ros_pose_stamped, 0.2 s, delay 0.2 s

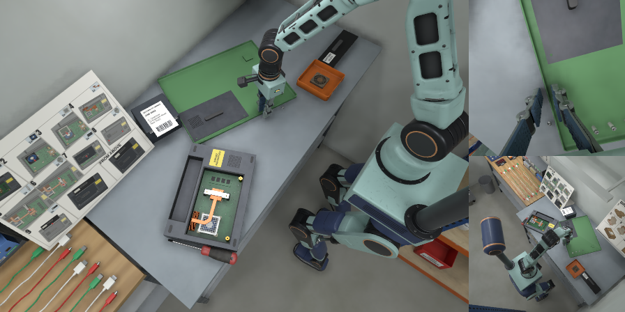R 466 30 27, -1 -1 -100, 92 -39 0, 20. Base. Camera 177 574 884, 27 -36 -89, -79 -61 0
pose: {position: {x: 0.4658, y: 0.0302, z: 0.0273}, orientation: {x: 0.832, y: 0.554, z: -0.004, w: 0.001}}
gripper: {position: 0.0200}
base: {forward: 0.0000, left: 0.0000, turn_left: 0.000}

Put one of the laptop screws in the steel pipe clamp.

pose: {position: {x: 0.4659, y: 0.0302, z: 0.0249}, orientation: {x: 0.832, y: 0.554, z: -0.003, w: 0.001}}
base: {forward: 0.0001, left: 0.0001, turn_left: 0.000}
